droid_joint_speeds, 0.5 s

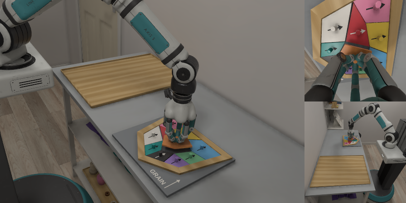R joints 50 46 87 0 47 16, 452 -464 57, 0 0 -100, 41 -91 0, 5, tips 0 -10 146, 10 -3 146, 6 9 146, -6 9 146, -10 -3 146. Torso joints 668. Base. Camera -70 -1023 641, 51 70 -51, 83 -56 6

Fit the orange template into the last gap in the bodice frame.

[0.00, 0.06, -0.01, 0.00, -0.05, -0.07, 0.92, 0.000, -0.002, 0.002, 0.000, 0.000, 0.000, 0.000, 0.000, 0.000, 0.000, 0.000, 0.000, 0.002, -0.002, -0.001, 0.000, 0.000, 0.000, 0.000]
